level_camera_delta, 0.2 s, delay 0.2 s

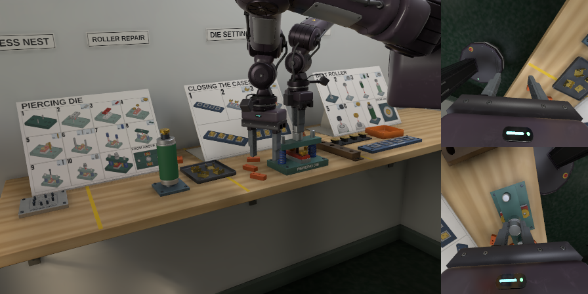R 240 268 1114, 1 100 0, 25 0 -97, 24. L 102 280 890, 0 100 0, -77 0 63, 59. Base. Camera 399, -1 28 96, 100 5 0

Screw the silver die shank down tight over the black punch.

R498500501500610501494 L500500500 B500500500
